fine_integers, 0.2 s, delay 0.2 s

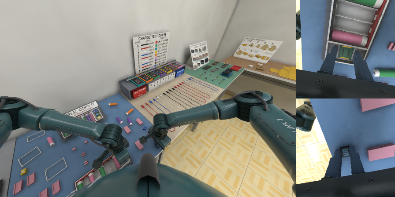R 353 -53 15, 1 0 -100, 77 63 1, 18. L 289 127 35, 1 0 -100, 77 64 1, 34. Base. Head 0 41. Camera 113 0 565, 75 0 -66, 0 -100 0
35286,-5267,1508,13415,28362,56,1762,28880,12685,3510,13229,28426,75,3436,0,0,0,-3,7212

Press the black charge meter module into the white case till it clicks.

35287,-5265,1563,13423,28360,54,1254,28876,12735,4809,13167,28456,75,3436,-4,-4,3,-18,7199
